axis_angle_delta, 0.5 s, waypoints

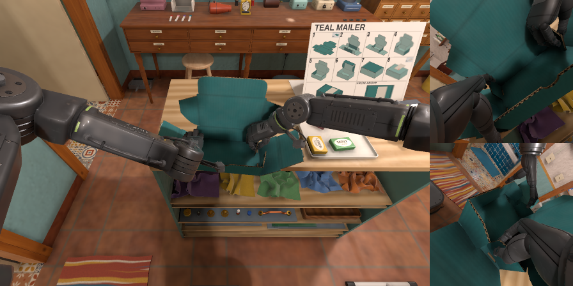R 542 -137 862, 18 -10 -98, 4 99 -9, 0, tips 14 34 104, 18 44 105, 4 42 104, -10 37 101, -23 41 90. L 494 49 872, 16 0 -99, -99 3 -16, 81, tips -15 5 98, 18 -110 90, 3 -115 89, -11 -111 87, -26 -105 70. Base. Head 0 50. Camera 129 -1 1375, 64 0 -77, 0 -100 0

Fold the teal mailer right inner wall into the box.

right position: 0.0 0.1 -0.5; rotation: -0.06 1.00 -0.02 0.7; thumb: 0.1 3.7 -2.5; index: -0.3 -2.8 -1.9; middle: 0.0 -0.3 -0.2; ring: 0.2 -0.6 -0.3; little: -0.5 -0.2 0.0
left position: -0.2 0.1 0.5; rotation: -0.11 0.99 -0.04 1.2; thumb: 2.2 1.6 -0.2; index: 0.0 0.7 0.5; middle: 0.1 1.1 0.8; ring: 0.0 0.6 0.6; little: 0.1 0.4 0.5
base: 0.0 0.0 0.0
